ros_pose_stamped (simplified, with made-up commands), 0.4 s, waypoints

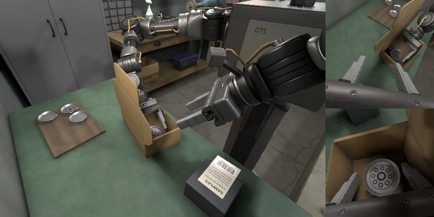R 448 -242 889, 18 72 -67, 97 -25 0, 90. L 503 -53 1119, 25 -67 -70, -94 -35 0, 60. Base. Camera 759 115 1371, -56 -55 -61, -70 71 0
right_pose: {position: {x: 0.4476, y: -0.2422, z: 0.8894}, orientation: {x: -0.721, y: -0.560, z: -0.321, w: 0.251}}
right_gripper: {position: 0.0902}
left_pose: {position: {x: 0.5033, y: -0.0532, z: 1.1192}, orientation: {x: 0.757, y: -0.524, z: 0.321, w: 0.222}}
left_gripper: {position: 0.0602}
base: {forward: 0.0000, left: 0.0000, turn_left: 0.000}

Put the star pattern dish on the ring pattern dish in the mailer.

right_pose: {position: {x: 0.4286, y: -0.2811, z: 0.9620}, orientation: {x: -0.742, y: -0.532, z: -0.331, w: 0.238}}
left_pose: {position: {x: 0.5032, y: -0.0531, z: 1.1193}, orientation: {x: 0.757, y: -0.524, z: 0.321, w: 0.222}}
